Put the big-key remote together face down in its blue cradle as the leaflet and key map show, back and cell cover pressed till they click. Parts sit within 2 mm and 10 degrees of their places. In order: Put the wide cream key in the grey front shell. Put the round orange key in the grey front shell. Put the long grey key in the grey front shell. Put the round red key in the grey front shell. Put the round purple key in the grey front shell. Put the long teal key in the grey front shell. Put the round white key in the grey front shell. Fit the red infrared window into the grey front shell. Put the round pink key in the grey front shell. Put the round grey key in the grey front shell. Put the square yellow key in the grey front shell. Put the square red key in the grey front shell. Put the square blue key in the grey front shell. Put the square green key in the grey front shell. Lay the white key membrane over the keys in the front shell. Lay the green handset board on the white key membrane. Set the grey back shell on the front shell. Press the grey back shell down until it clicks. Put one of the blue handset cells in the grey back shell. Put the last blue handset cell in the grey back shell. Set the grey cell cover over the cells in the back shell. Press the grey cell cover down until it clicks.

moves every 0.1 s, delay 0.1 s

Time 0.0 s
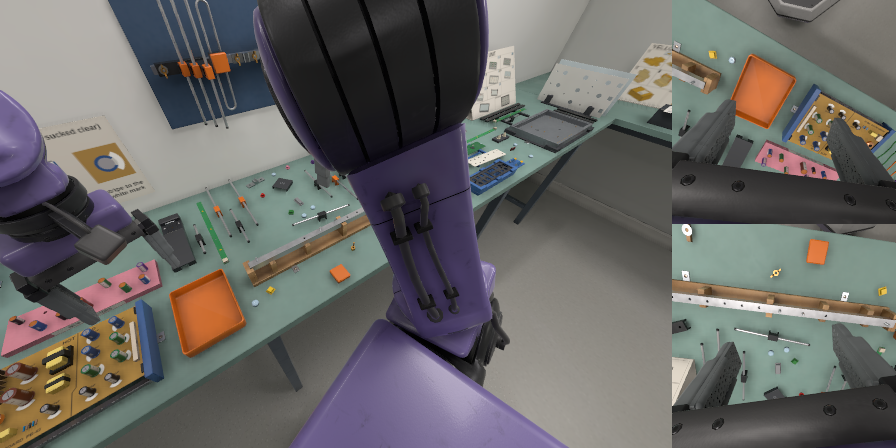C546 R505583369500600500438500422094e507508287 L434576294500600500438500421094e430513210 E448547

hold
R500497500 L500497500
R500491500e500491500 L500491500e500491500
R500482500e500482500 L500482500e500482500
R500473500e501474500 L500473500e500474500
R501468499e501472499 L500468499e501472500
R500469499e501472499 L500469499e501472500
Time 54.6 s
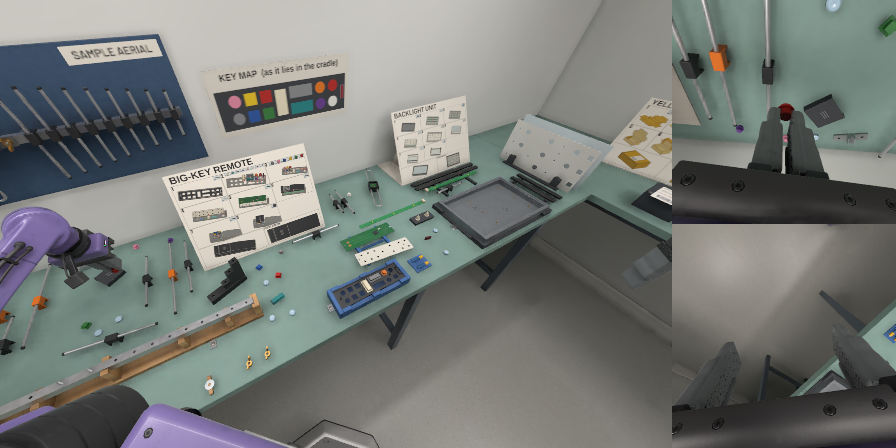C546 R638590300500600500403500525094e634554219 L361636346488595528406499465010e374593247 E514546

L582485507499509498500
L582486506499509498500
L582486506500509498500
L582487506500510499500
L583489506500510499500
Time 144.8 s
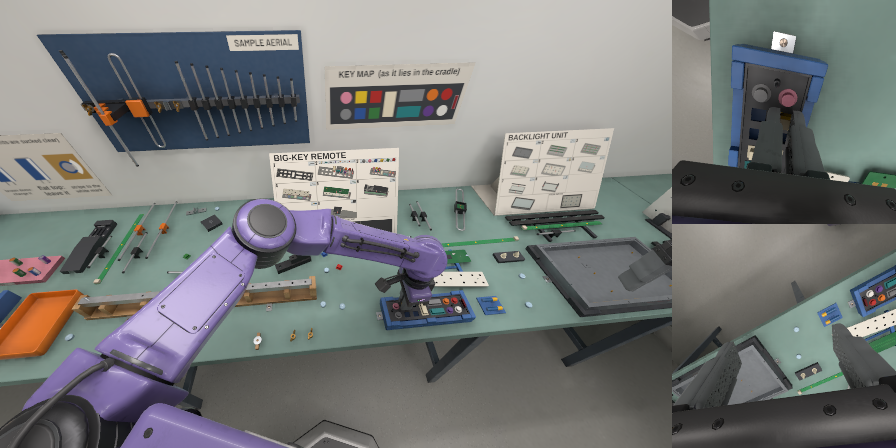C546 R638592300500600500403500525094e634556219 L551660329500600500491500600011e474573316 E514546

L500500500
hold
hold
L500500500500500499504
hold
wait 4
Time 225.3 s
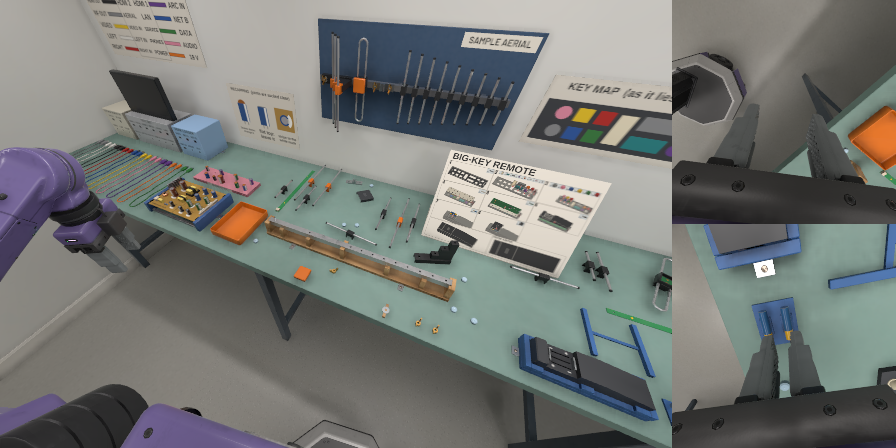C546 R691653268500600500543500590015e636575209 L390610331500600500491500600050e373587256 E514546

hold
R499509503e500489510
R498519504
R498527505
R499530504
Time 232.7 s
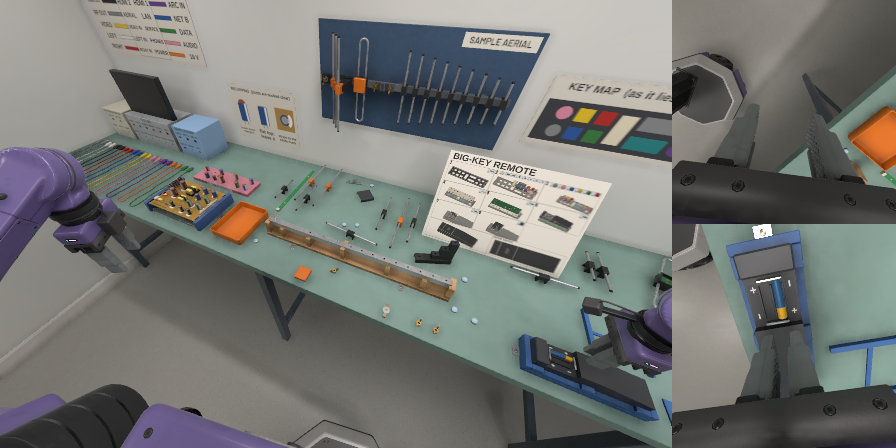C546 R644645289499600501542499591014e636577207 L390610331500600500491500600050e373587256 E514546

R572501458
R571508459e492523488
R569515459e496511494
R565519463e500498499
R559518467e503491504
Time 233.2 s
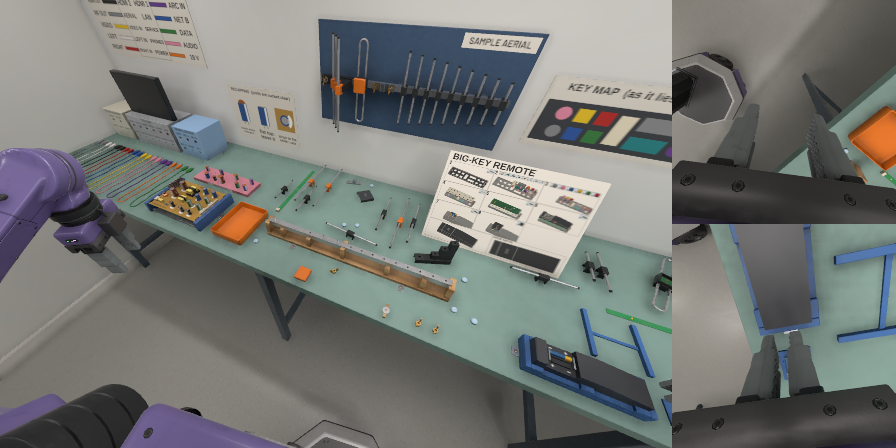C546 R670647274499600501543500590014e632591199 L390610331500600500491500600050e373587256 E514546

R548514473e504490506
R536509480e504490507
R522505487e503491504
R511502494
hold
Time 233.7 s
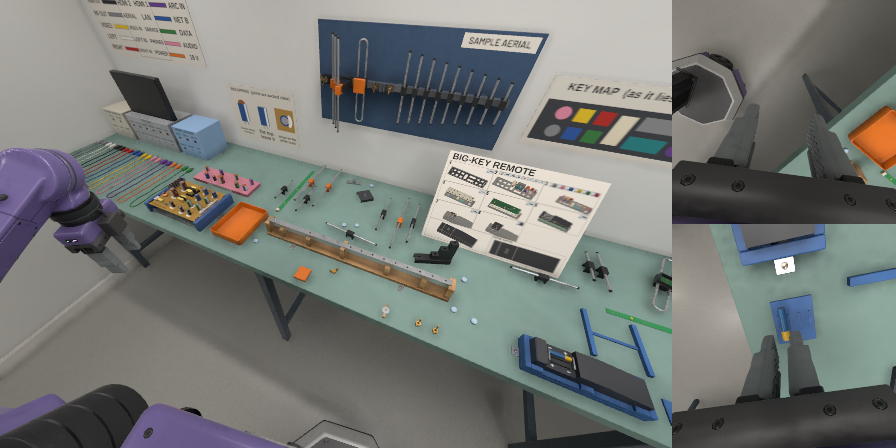C546 R688653263499600500543500590014e633587201 L390610331500600500491500600050e373587256 E514546

hold
hold
R499509501
R497519502
R496528503
R497530503e504482510
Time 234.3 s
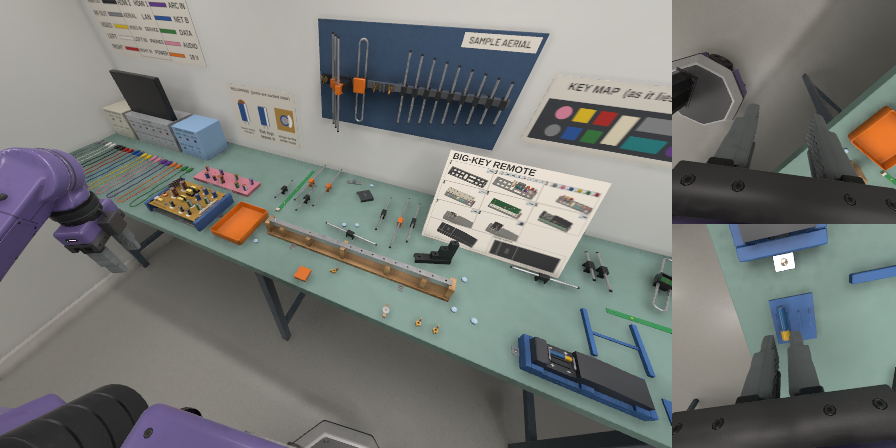C546 R689655263500600500543500590014e633586201 L390610331500600500491500600050e373587256 E514546

R499525501e505479513
R500518500
R500510500
R500504500
hold
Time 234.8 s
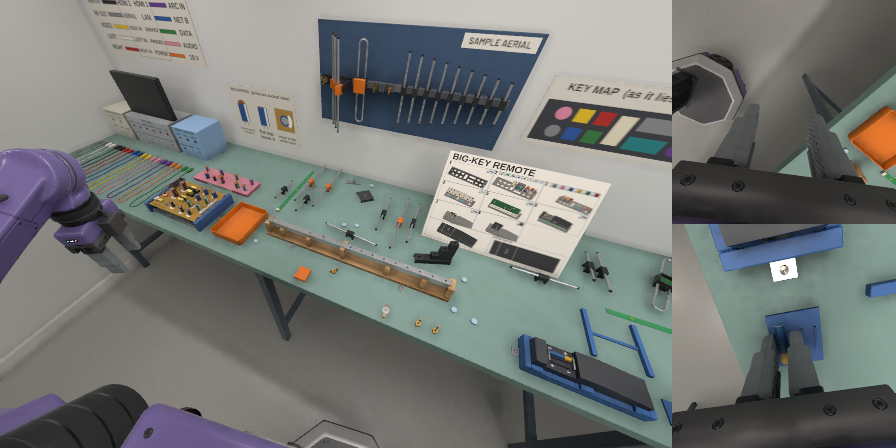C546 R688665263500600500543500590014e635579206 L390610331500600500491500600050e373587256 E514546

hold
R500500500500501500494
hold
hold
hold
hold
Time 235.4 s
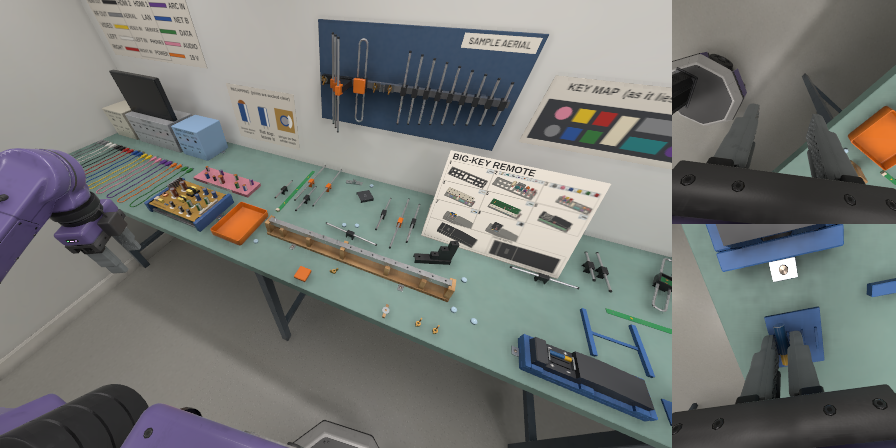C546 R688665263500600500543500590014e635579206 L390610331500600500491500600050e373587256 E514546

hold
R500500500500500500497
R500500500500500500505
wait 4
R500492501
R500483501
R500471501
R498466500500498500500
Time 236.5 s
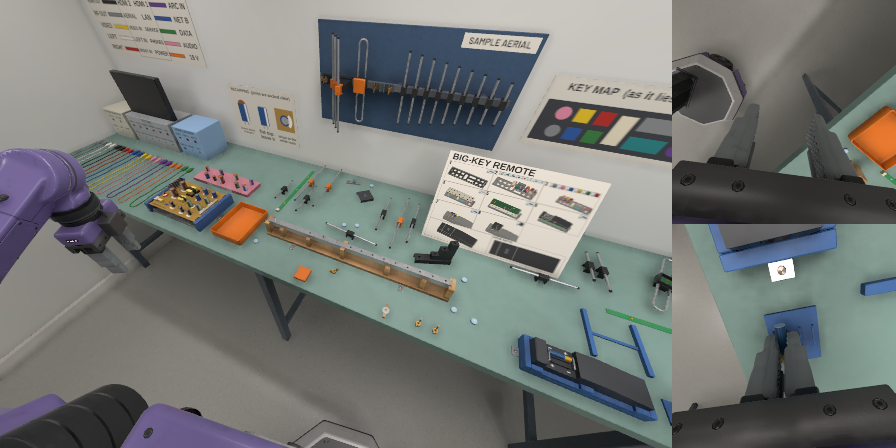C546 R688662264500600500543500590009e635581205 L390610331500600500491500600050e373587256 E514546

R488469504500487500500
R476476510500474500500
R467483515499461500500
R463485518499452500500
R464487517499447500500e497508495
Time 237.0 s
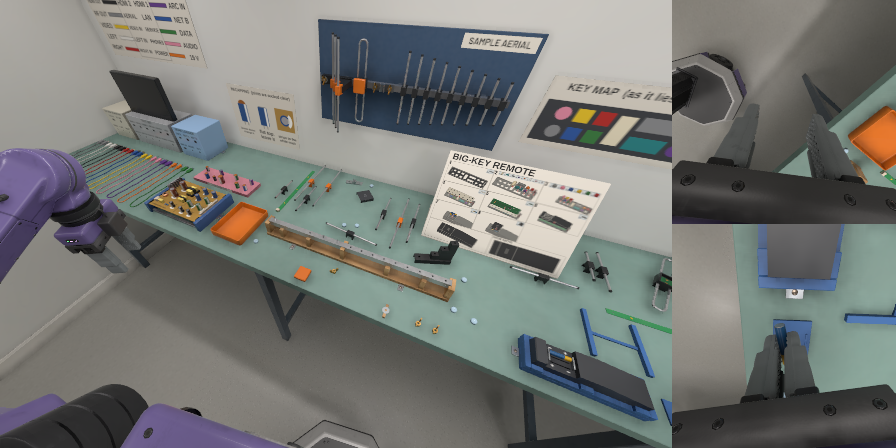C546 R682652266500600500521500598009e632588199 L390610331500600500491500600050e373587256 E514546

R466488517500445501500e498507498
R469489516500445501500e498508499
R470489515500445501500
R471490514500445500500
R471491513500445500500
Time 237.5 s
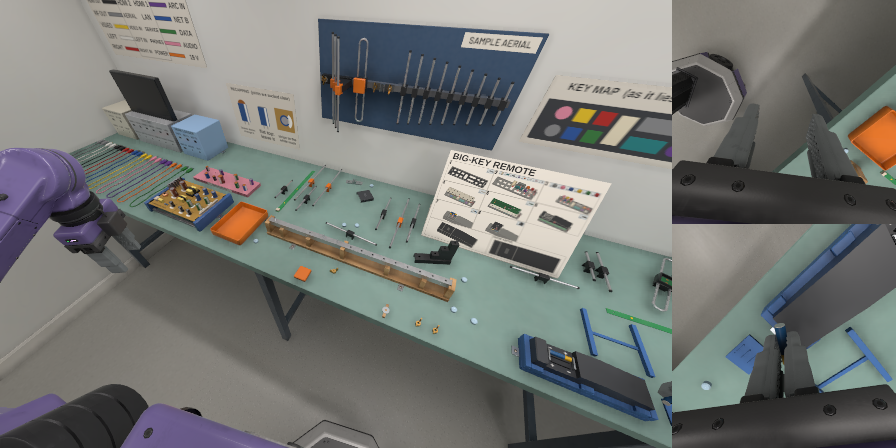C546 R667646274500600500440500580009e632590198 L390610331500600500491500600050e373587256 E514546

R472494513500445500500e500502502
R472498513500445501500e501502505
R472502514500445501500
R472504514500445501500e503492505
R472506514500445500500e504488506
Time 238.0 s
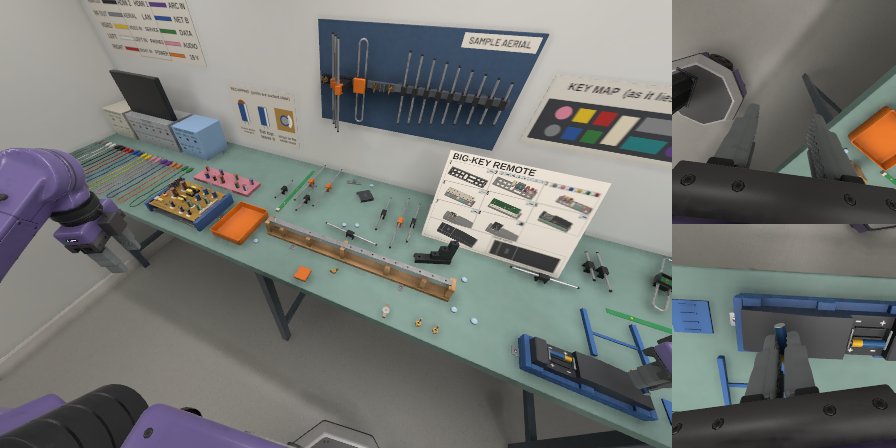C546 R655645280500600500401500512009e632591199 L390610331500600500491500600050e373587256 E514546

R470506514500445500500e505486508
R468507515500445500500e505485509
R467506516500446501500e506479512
R467507517501450501500e507472516
R467507516501455501500
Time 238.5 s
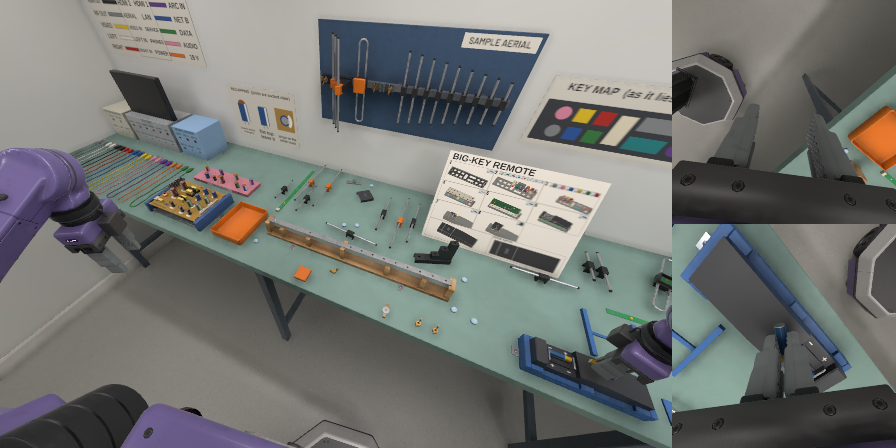C546 R642647286500600499422500438009e634585203 L390610331500600500491500600050e373587256 E514546

R471507514501463500500
R475505512500472500500
R484503508500483500500
hold
R498500501
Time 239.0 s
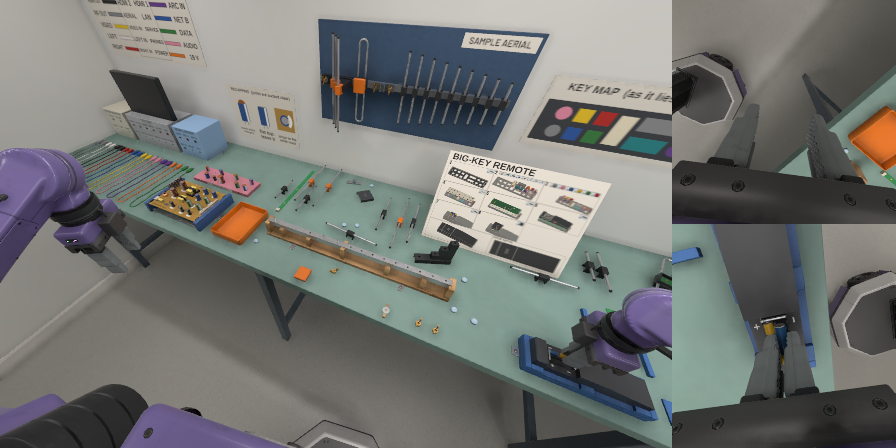C546 R632650291501600500456500410009e636572210 L390610331500600500491500600050e373587256 E514546

hold
hold
hold
R500501500506500500500
R500502501512500499500
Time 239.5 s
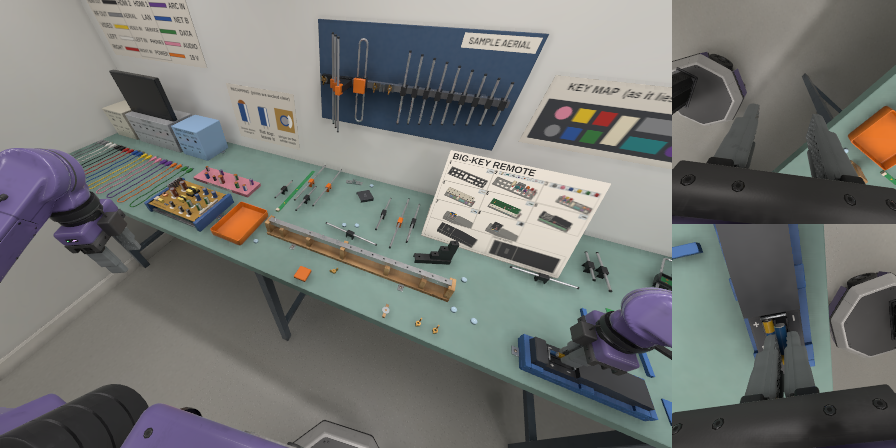C546 R632650291500600500458500409009e636572211 L390610331500600500491500600050e373587256 E514546

R499505501518500498500
R499506500520501497500e476571457
R499507500518502498500e474559464
R500506500514502498500e477542473
R500506501e486523485
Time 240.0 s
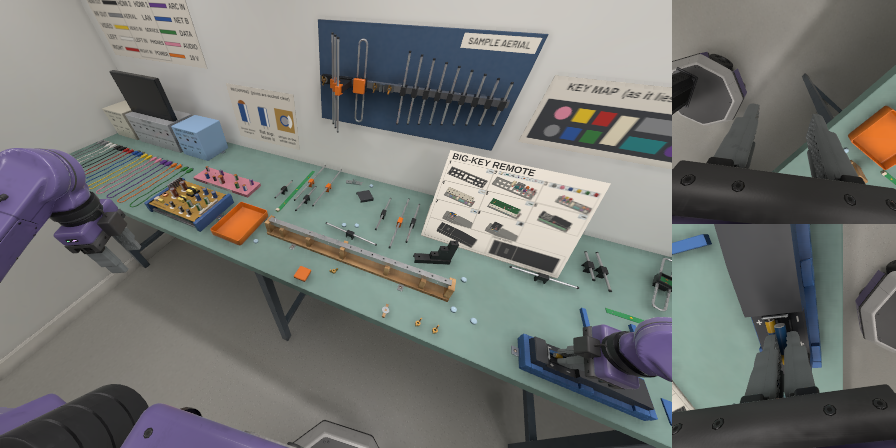C546 R631652292503597524457523413009e629596196 L390610331500600500491500600050e373587256 E514546

R500505500e493511493
R502504499e498504498
R503502498
R503503498499500498500
R502503499498500496500
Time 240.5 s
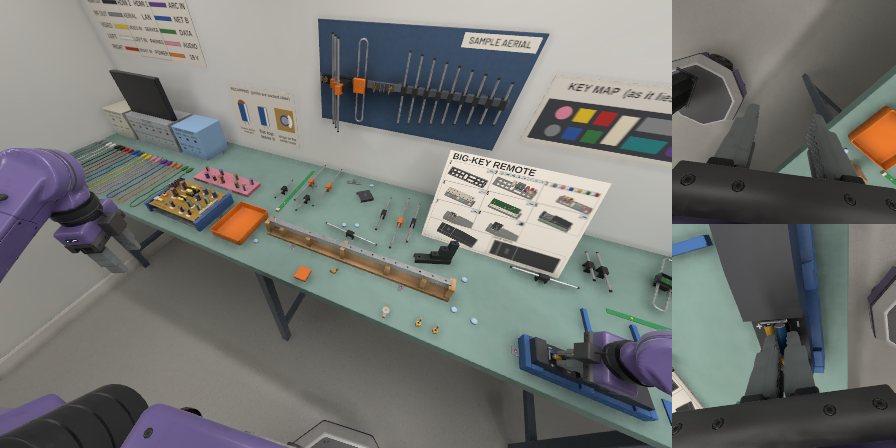C546 R632653291504596528457527414009e626602192 L390610331500600500491500600050e373587256 E514546

R500504500497500494500
R500503501497500493500
hold
R500501500
hold
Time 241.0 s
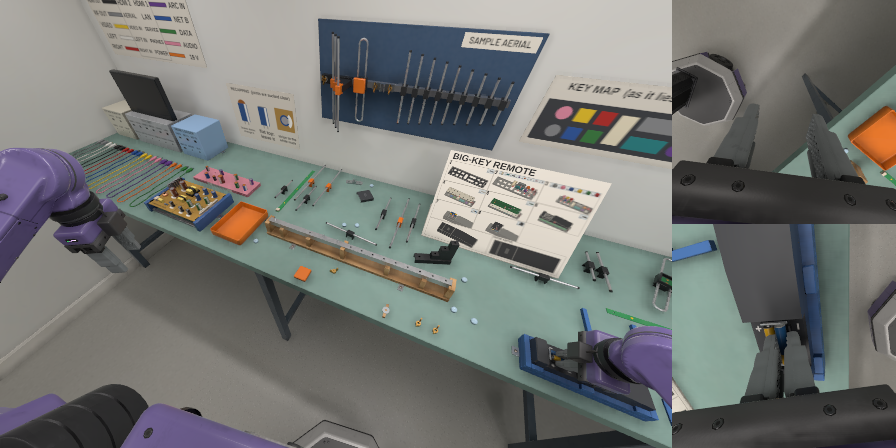C546 R632654291511596525459527413009e628599194 L390610331500600500491500600050e373587256 E514546

hold
hold
hold
R500500501500500500510
R500500500500500500505
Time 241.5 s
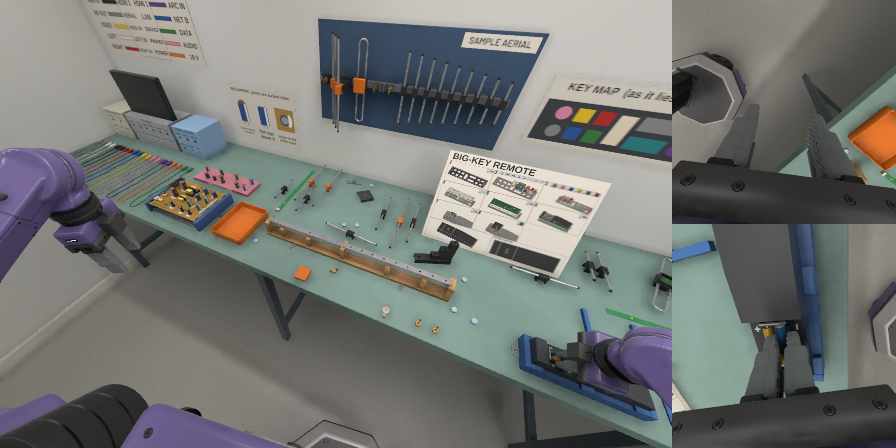C546 R632655291511596525459528413012e628599193 L390610331500600500491500600050e373587256 E514546

R500500500
hold
hold
hold
R500494500 L498505508500496500520
R500487500 L495512517500490500500
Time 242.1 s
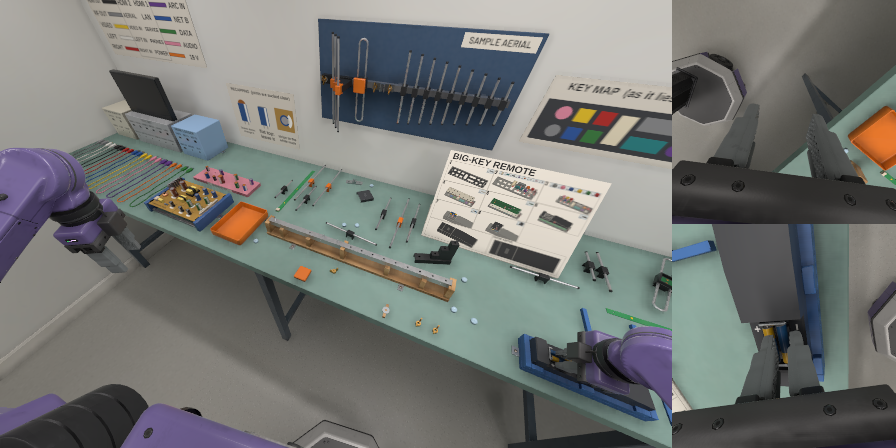C546 R632655291511596525459528413014e628599194 L390610331500600500491500600050e373587256 E514546

R500478500 L491520529500479500500
R501472499e501496500 L488527538500470500500
R506467491498500501500e498500496 L486531545500461500500
R513463480495500502536e496503492 L485533548501457500500
R522456469492500503500 L485531547501457501500
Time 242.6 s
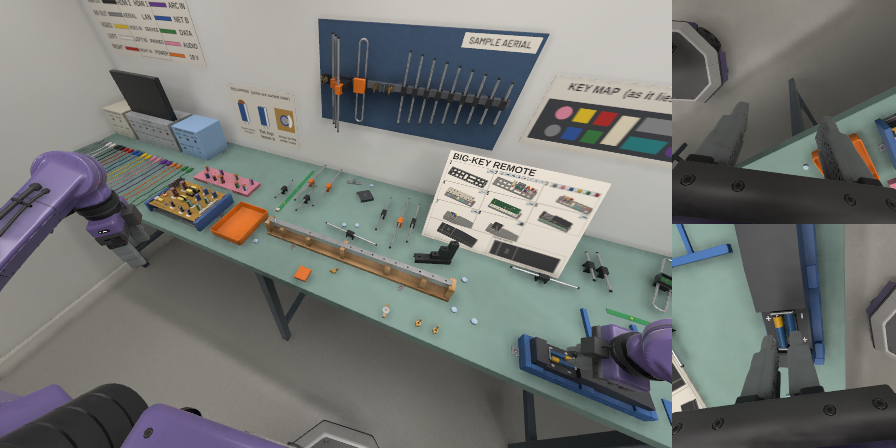C546 R633644290511596524459527413017e628598193 L386619345501600499455501590070e374584263 E514546

R527450461489500505500 L486529544501462501500
R530445457487500506500 L488524537501471501500
R530444456486500506500 L490519529501479501500
R528446459488500505500 L494512517
R525451464490500504500 L497505508
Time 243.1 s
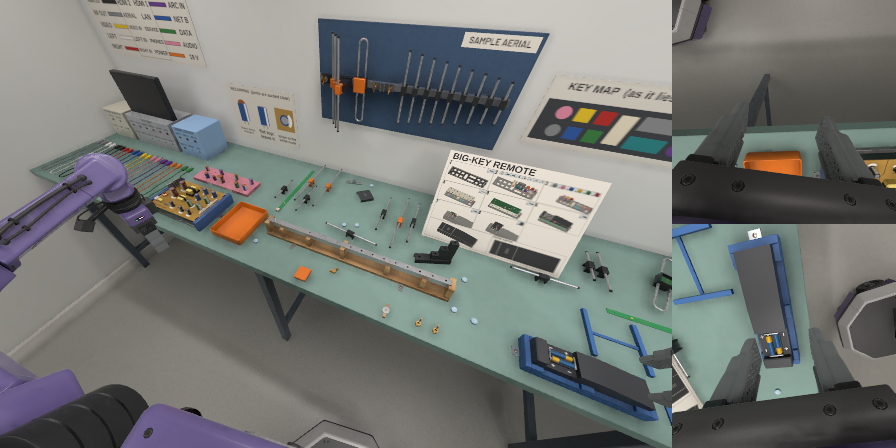C546 R643626275505599511457512410050e627594189 L381629360500600499422501562070e377574277 E514546

R520461471492500503500
R516471478494500502500 L500500500501499500500
R510483487
R505492494498500501500
hold
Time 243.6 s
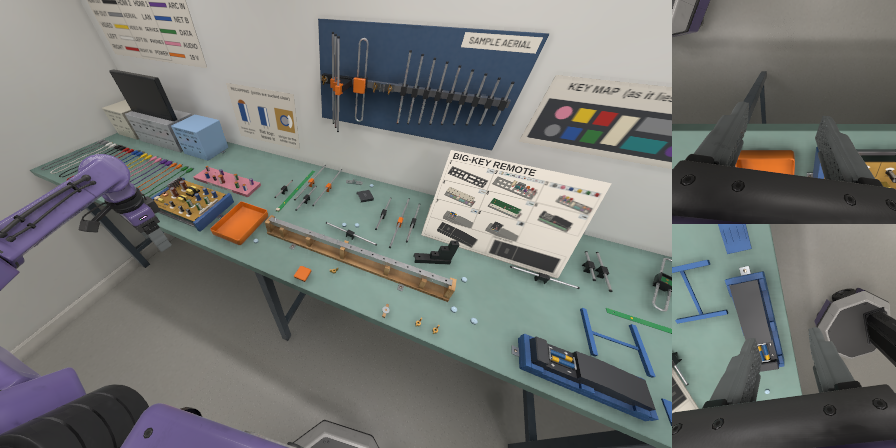C546 R651610264500600501457501410050e629587189 L381631362500600500419500558070e378573278 E514546

hold
L500499500
hold
L499499500 B501500497
L499500500 B505500488
R500500501 B511500475
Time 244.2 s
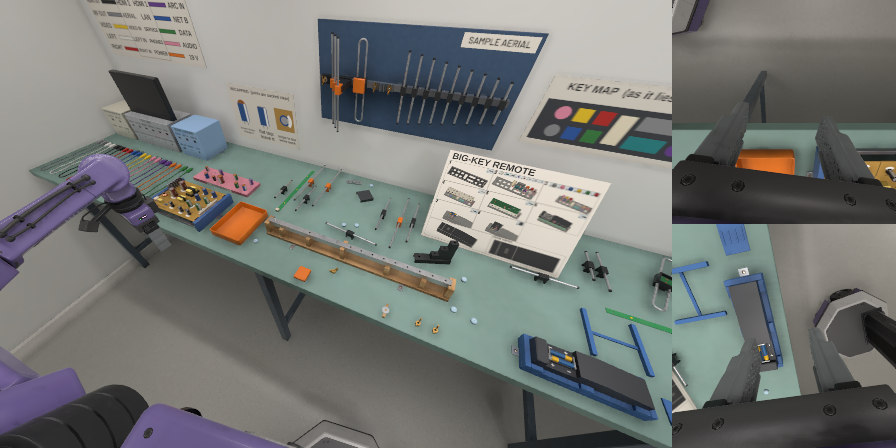C546 R651609263500600500457500410050e629587189 L380631362500600500418500558070e377573278 E514546

R501500501 L502501501 B517499461
L503501503 B522499450
R502501500 B526499440
B530498432
L501499501500501500500 B533498424
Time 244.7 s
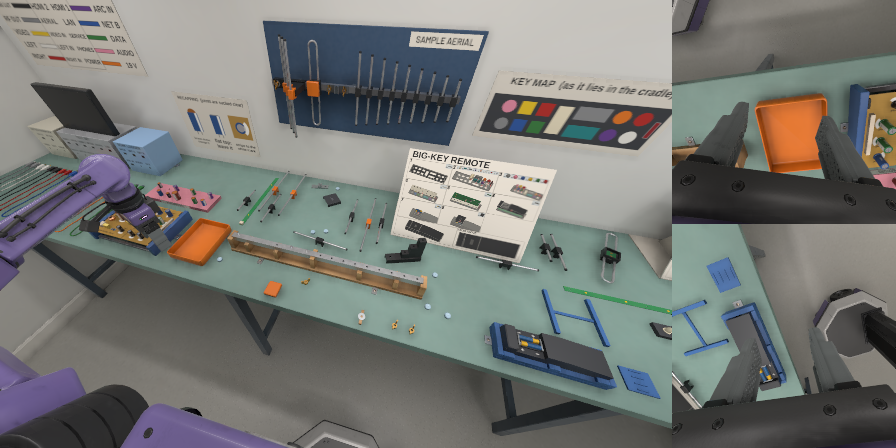C546 R651609263500600500457500410050e629586190 L381631362500600500418500558070e376573274 E514546

L502499501 B535497420
R501501500 B535497419
B536497418
B535497422
B533497426
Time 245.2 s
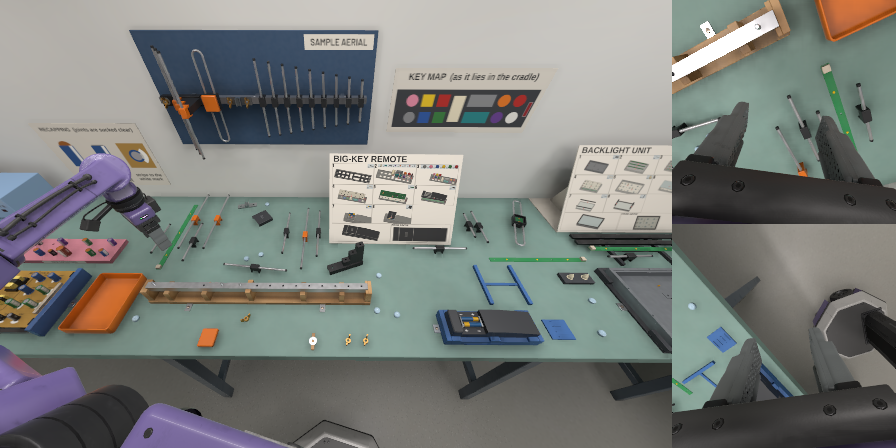C546 R651609263500600500457500410050e629587190 L381631362500600500419500559070e376572273 E514546

B529498432
B526498442
L499499498 B522499453
R499499500 B517499463
L498500498 B510499476
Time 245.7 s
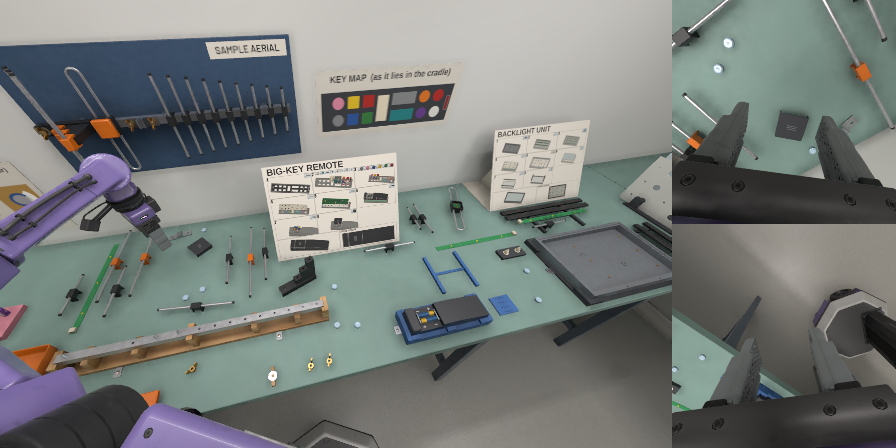C546 R651609263500600500457500410050e629587189 L381631362500600500419500559070e377572276 E514546

R499499500 B504499488
R499499500 L497500496
hold
hold
L500500501500499500500
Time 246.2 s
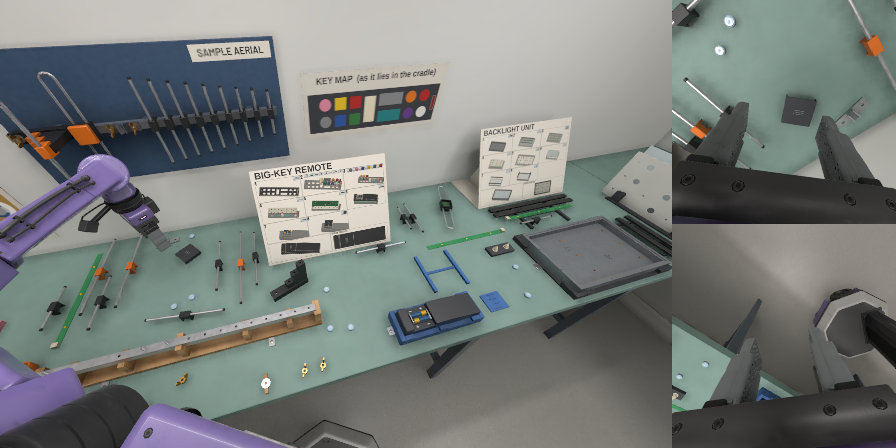C546 R651609263500600500457500410050e629586190 L380631362500600500419500559070e378573279 E514546

hold
hold
hold
hold
hold
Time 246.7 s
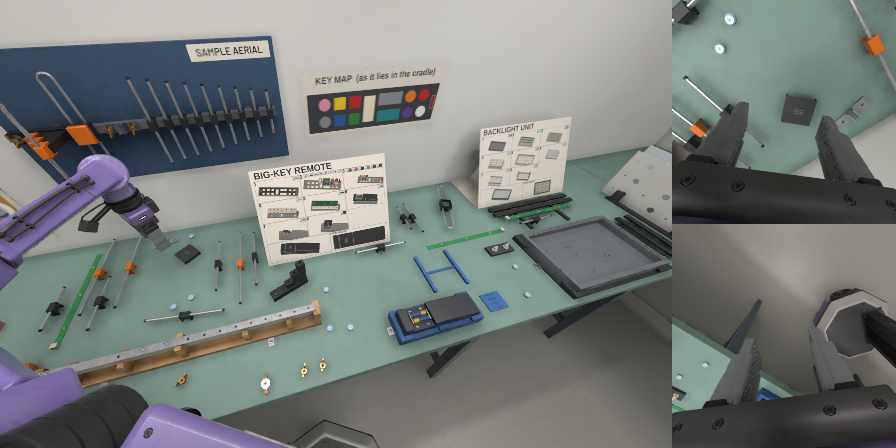C546 R651609263500600500457500410050e629586189 L380631362500600500418500558070e377573278 E514546

hold
L501507506 B500500500
L501516513
L501529523
L502538531
L502543535500501500500
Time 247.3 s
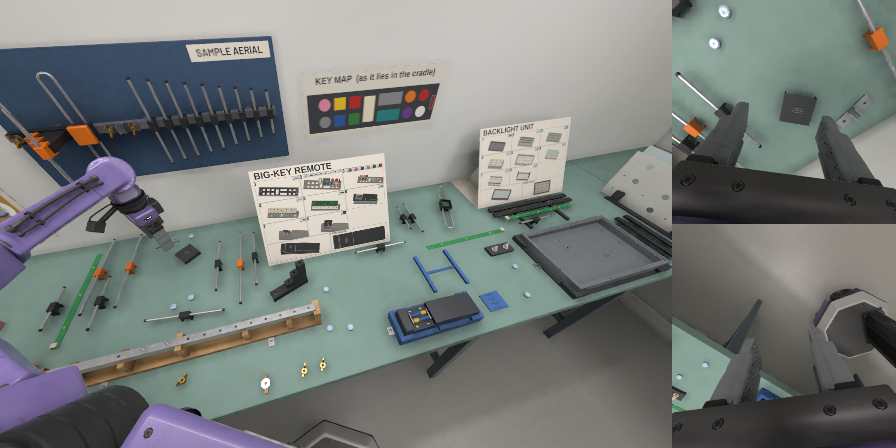C546 R651609263500600500457500410050e629586189 L381635365500600500418500558070e379571282 E514546

L503543535
L502537530
L502528523
L501517514
hold
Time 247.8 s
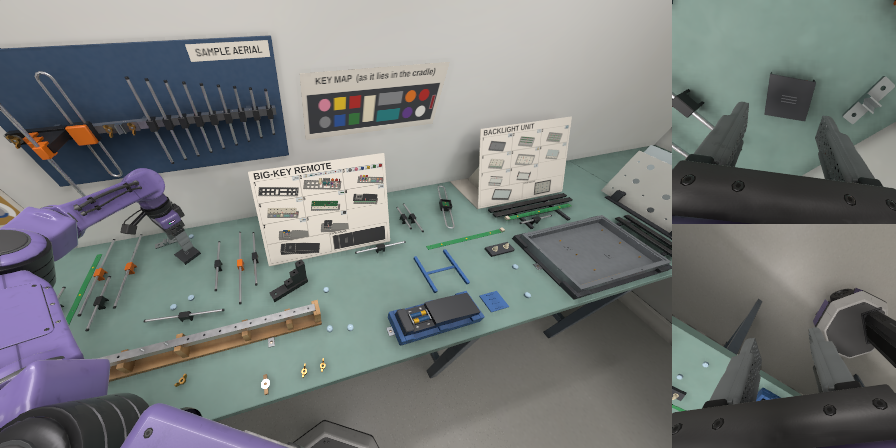C546 R651609263500600500457500410050e629586189 L381650377500600499419501558070e391570299 E514546

hold
hold
hold
L497509497
L495519494
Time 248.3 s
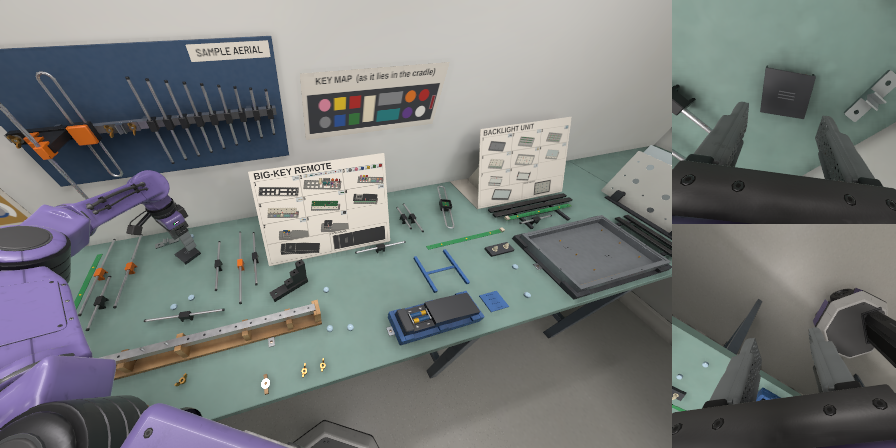C546 R651609263500600500457500410050e629586189 L382653380500600500419500559070e393571301 E514546

L493529492
L495531494
L497527497
L499519499
L500510500
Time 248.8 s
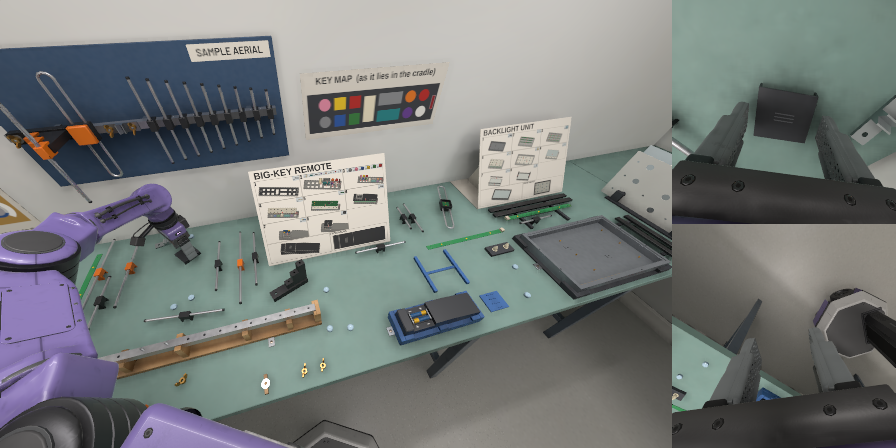C546 R651609263500600500457500410050e629586189 L380663378500600500419500559070e394575302 E514546

hold
hold
hold
L500500500500500500484
hold
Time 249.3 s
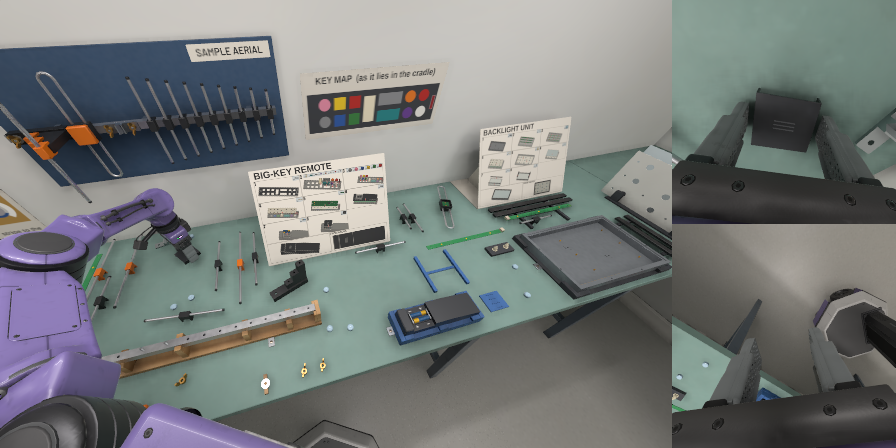C546 R651609263500600500457500410050e629586189 L380666378500600500419500559070e395576303 E514546

hold
hold
L500500500500500500495
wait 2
L500491499
L501482498
L505469493e483486481
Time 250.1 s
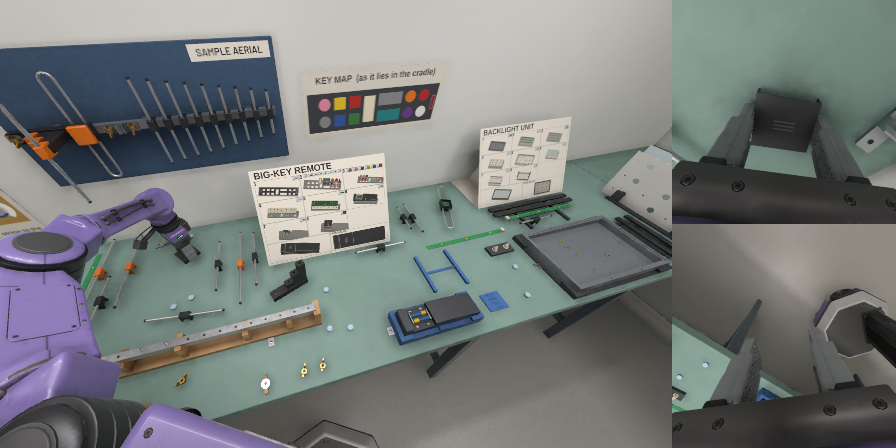C546 R651609263500600500457500410050e629586189 L380665377500600500419500558057e394576303 E514546

L511462489
L524464486500501500500
L538471486500502500500
L554476484500504500500
L565477484499505499500
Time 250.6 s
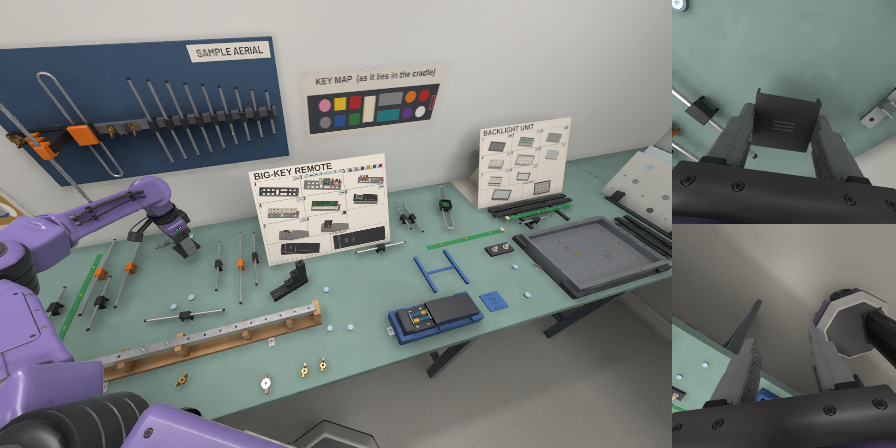C546 R651609263500600500457500410050e629586189 L388652373500600501420499559057e387570294 E514546

L572475482499506499500
L574475481499507499500e499492497
L574474481500508500500e502491501
L574475481499509500500e506489506
L574475481499509500500e511486512
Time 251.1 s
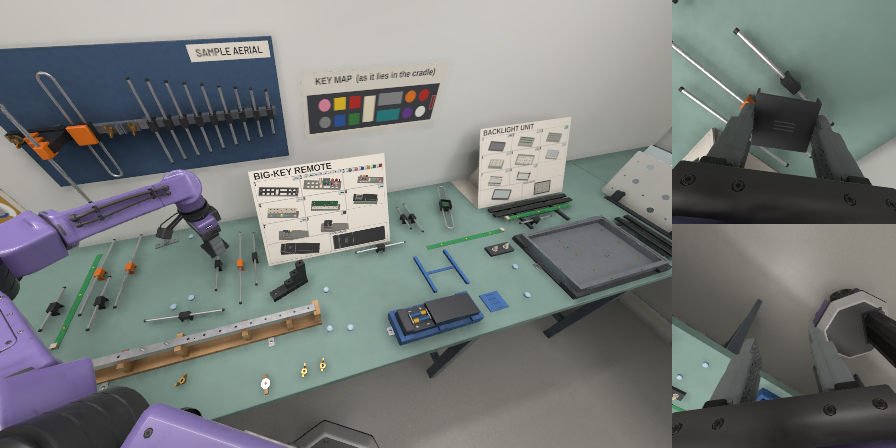C546 R651609263500600500457500410050e629586189 L414642366500600501425499566057e385566290 E514546

L575476481499509499500
L575478481499510499500
L576481481500510499500
L576485481500511500500e530479526
L577489480500511500500e535481528
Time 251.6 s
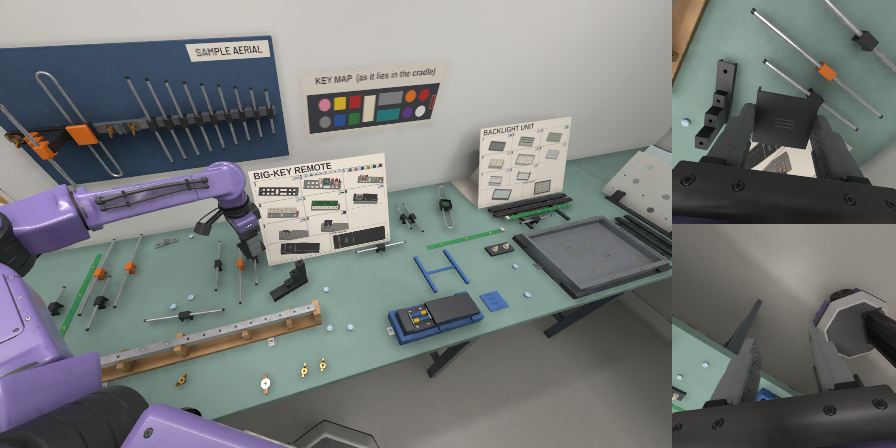C546 R651609263500600500457500410050e629586189 L448632358500600500435500576057e391559297 E514546

L578494480499511499500e540483529
L578498480499511499500e545484529
L578501480499511499500e550487528
L578503481500511499500e554490527
L577509481500511499500e557497526
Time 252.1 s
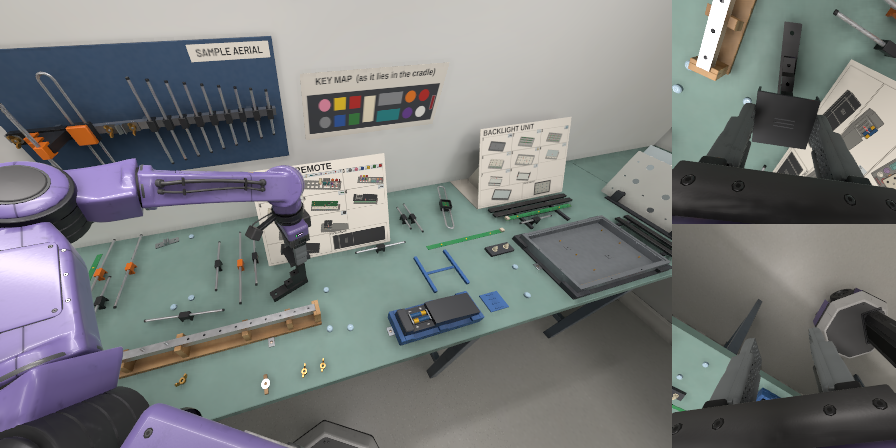C546 R651609263500600500457500410050e629586189 L480630349499600500448500586057e408551309 E514546

L576515481500510499500e560502524
L575521481500510499500e563507521
L575523481500509499500e565510517
L575524482500509499500e567515513
L575524481500508499500e568518508
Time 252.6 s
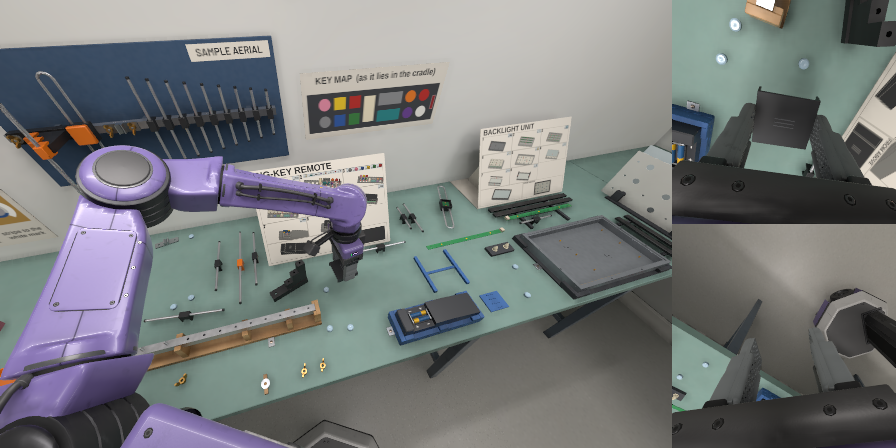C546 R651609263500600500457500410050e629586189 L512637341499600500461500592057e434552318 E514546

L575524481500508499500e569522503
L574523481500507499500e568523497
L570521483500506499500e564524492
L563519485501505499500e557523488
L550516488501504499500e547522488
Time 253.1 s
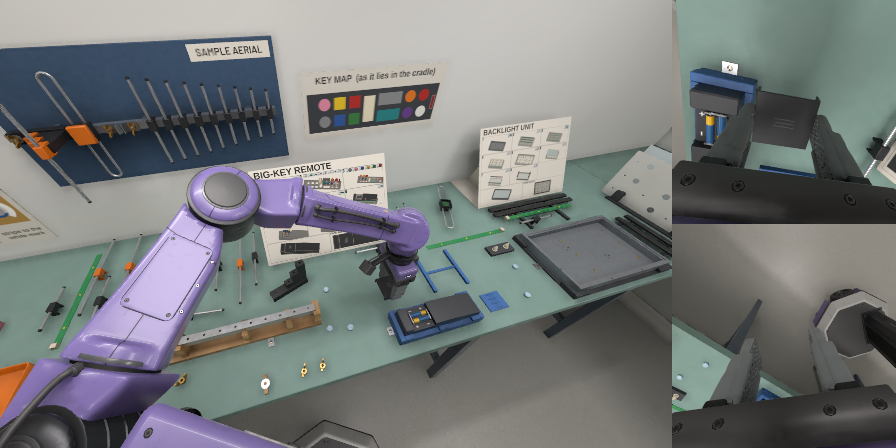C546 R651609263500600500457500410050e629586189 L542646334499600499471501596057e463560319 E514546

L538512491
L522507495
L511503498
L503501500500500499500
hold
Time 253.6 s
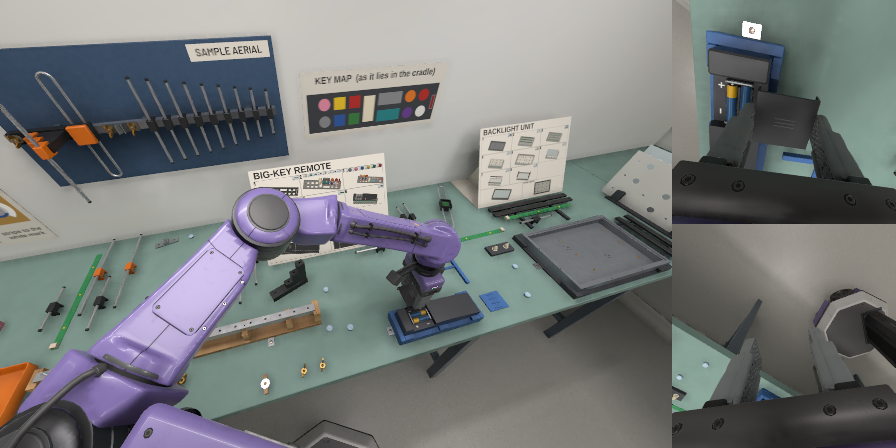C546 R651609263500600500457500410050e629586189 L554650330500600500474500596057e477566315 E514546

hold
L501500495500500499500
L502500489501501498500
L504500482501501496500
L505500478501501495500
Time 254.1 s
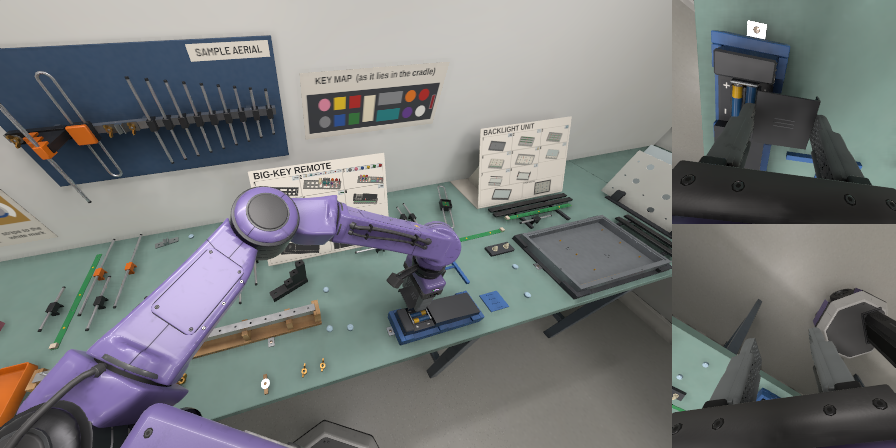C546 R651609263500600500457500410050e629586189 L555650328501600500474500597057e476566315 E514546

L506500476501500494500
L506501477501500495500e497496501
L505501481501500496500
L504501487
L502502493500500498500
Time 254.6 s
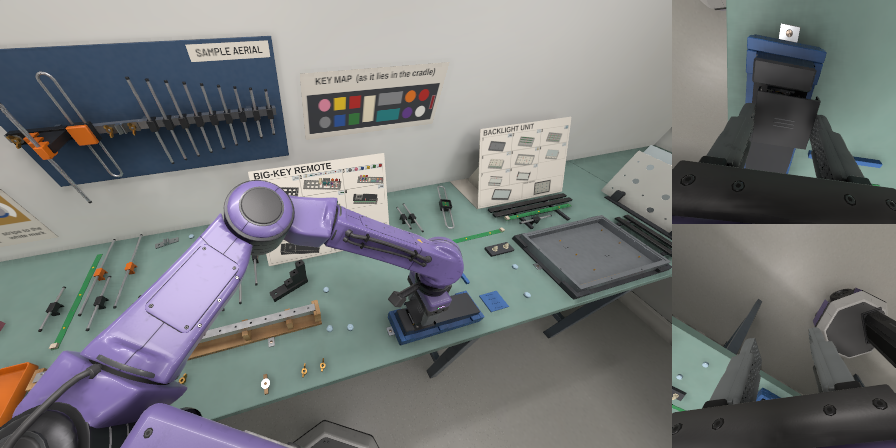C546 R651609263500600500457500410050e629586189 L557650320508600502475500597057e475563315 E514546

L501503497
L498503499
L496502499
L496503499499500503500
L498503499499500506500
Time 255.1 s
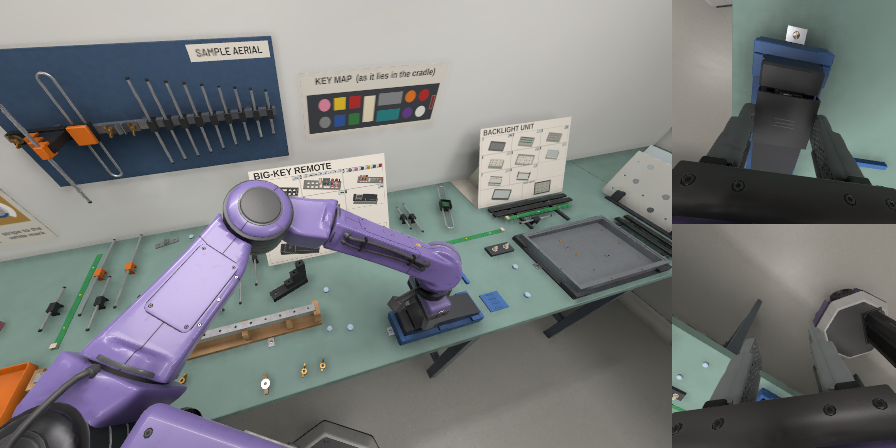C546 R651609263500600500457500410050e629586189 L557651318510600502475501597057e474563315 E514546

L499505500498500508500
L500507499498501507500
L500507500499500505500
L500507500
hold
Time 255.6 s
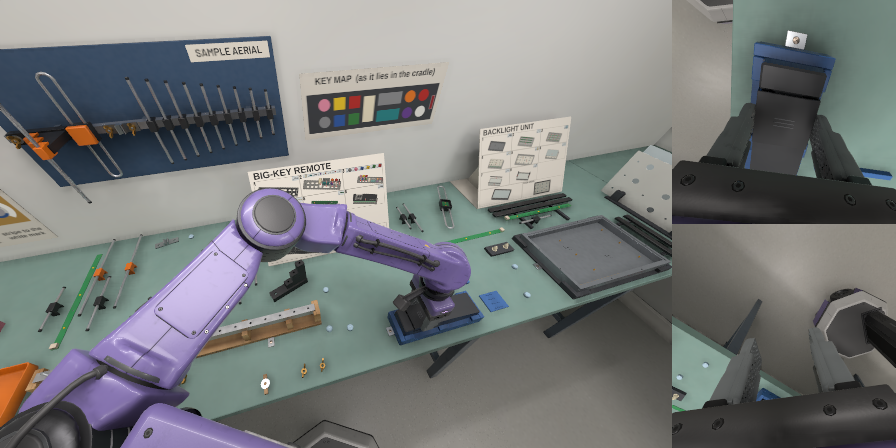C546 R651609263500600500457500410050e629586189 L557654318501600500474501597057e479565313 E514546

hold
hold
L500501500500500500510
L500501500500500500508
hold
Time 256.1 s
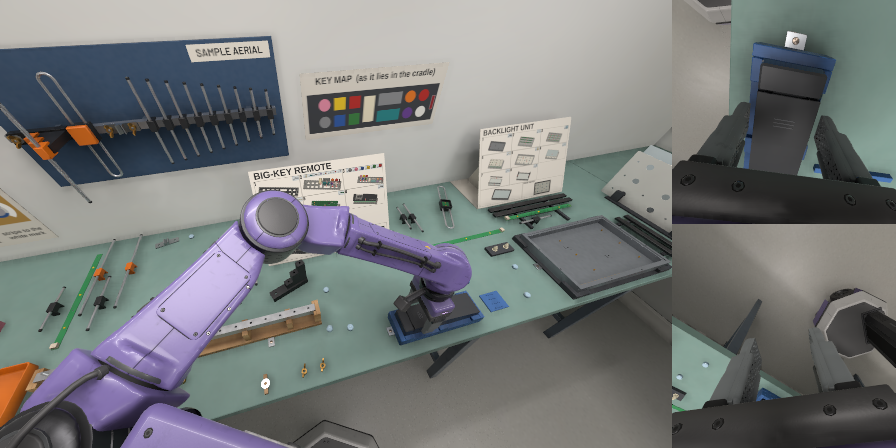C546 R651609263500600500457500410050e629586189 L557654318500600500474500597067e480566313 E514546

hold
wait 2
L500496500
L500493500
L500491500
L499492500
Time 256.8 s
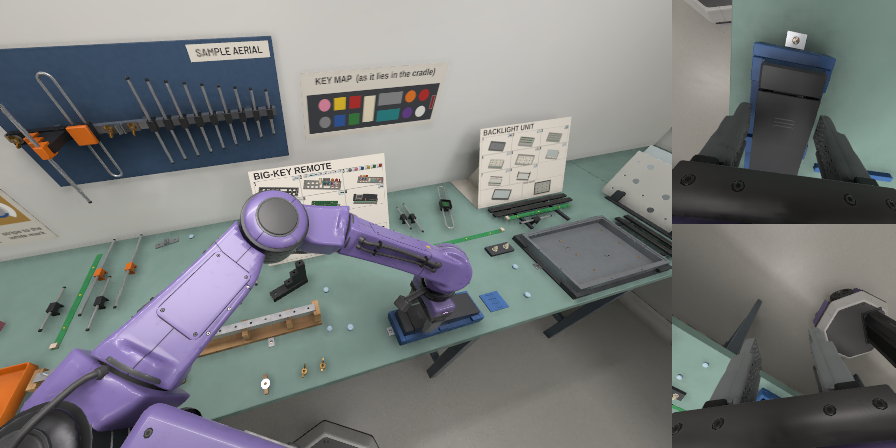C546 R651609263500600500457500410050e629586189 L557654318500600500474500597065e480566313 E514546

hold
L499498500500500500465
L500501500
L500503500
L500504500
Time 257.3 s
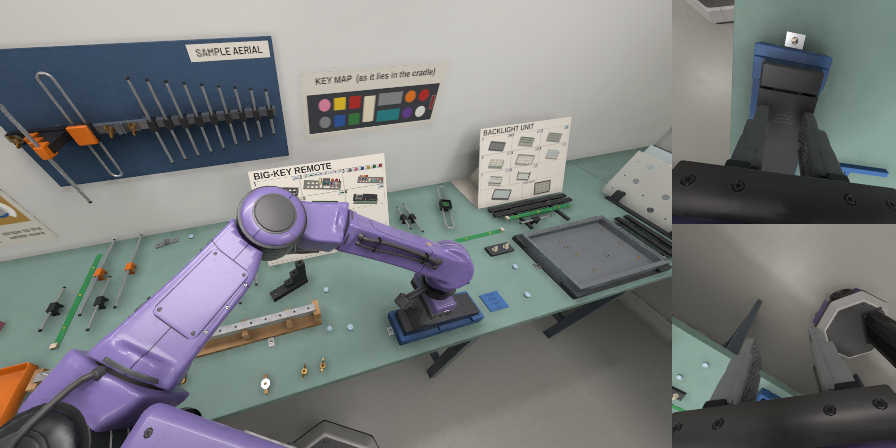C546 R651609263500600500457500410050e629586189 L557652318500600500474500597030e479564313 E514546

L500504500
L499504500
L499504500
hold
hold
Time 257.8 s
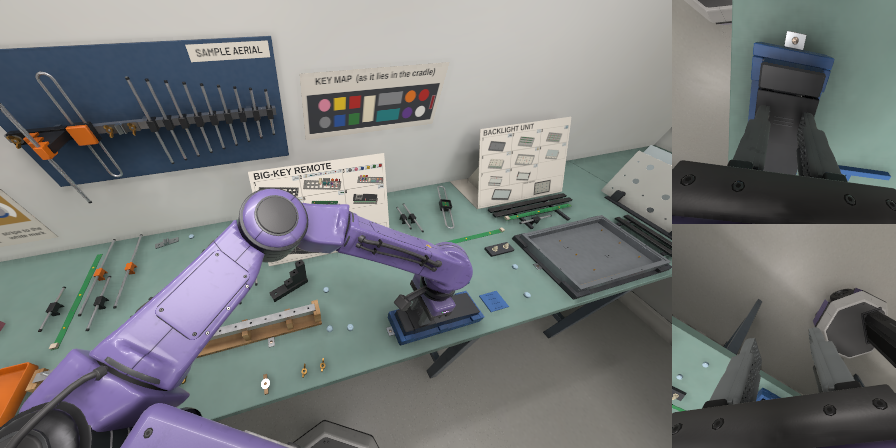C546 R651609263500600500457500410050e629586189 L557653318500600500474500597030e480565313 E514546

L500505500
L500509500
L500513500e501511501
L500516500
L500519500
L500519500499501501500
